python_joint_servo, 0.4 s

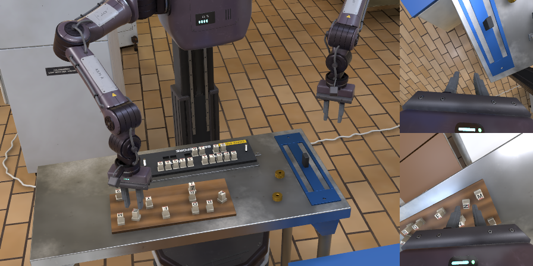R joints 87 57 -114 77 -63 4 -35, 503 -404 70, 0 1 -100, -55 -83 -1, 28. L joints 102 63 -123 113 -67 -4 -85, 405 295 120, 0 0 -100, -68 -73 0, 34. Torso joints 877. Base. Camera 1735 -615 1118, -79 27 -55, 35 94 -4
right.servo_j([1.518, 0.997, -1.989, 1.351, -1.105, 0.072, -0.611])
right.gripper.move(0.028)
left.servo_j([1.777, 1.105, -2.153, 1.980, -1.166, -0.069, -1.487])
left.gripper.move(0.034)
torso.move(0.877)
base.move(0.000, 0.000, 0.000)

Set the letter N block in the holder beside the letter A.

right.servo_j([1.506, 0.991, -1.987, 1.344, -1.097, 0.070, -0.602])
